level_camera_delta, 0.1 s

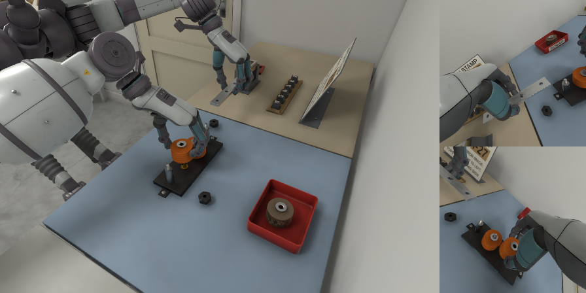R -97 430 476, 0 100 0, 97 0 -24, 49, tips 22 24 153, 34 93 155, 9 93 154. L 35 396 716, 2 100 -1, -88 2 48, 22, tips 22 -37 153, 34 -79 154, 9 -79 155. Base. Camera 1373, 0 67 74, 100 0 0

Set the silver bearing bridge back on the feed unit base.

R500526500500500500485t501523495i499488498m499489497 L500500500500500500485t503475492i498513496m499512495 B500500500
